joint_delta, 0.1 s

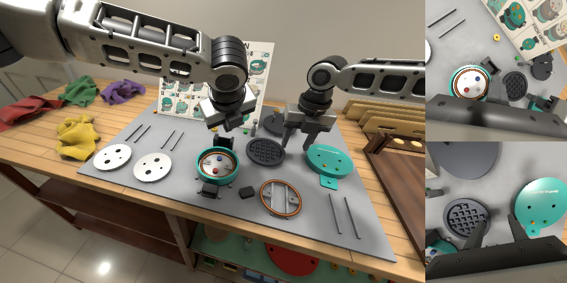R joints 102 45 -108 91 98 -80 -125, 492 -236 67, 1 -1 -100, -20 -98 0, 50. L joints 113 11 -108 98 84 -67 -69, 482 -32 137, 45 -9 -89, 31 -92 25, 0. Torso joints 397. Base. Head 1 42. Camera 124 2 407, 74 1 -67, 2 -100 0

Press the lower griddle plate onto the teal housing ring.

R500500500500500500500500 L494456484483447521373500 B500500500
